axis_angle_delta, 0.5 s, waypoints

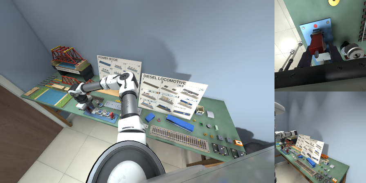R 717 252 33, -4 -6 -100, 87 -50 -1, 43. Base. Camera 248 -19 675, 66 -16 -73, -23 -97 0

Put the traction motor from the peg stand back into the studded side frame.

position: 0.5 -2.0 7.6; rotation: 0.72 -0.69 -0.04 0.7; gripper: 4.6
base: 0.0 0.0 0.0
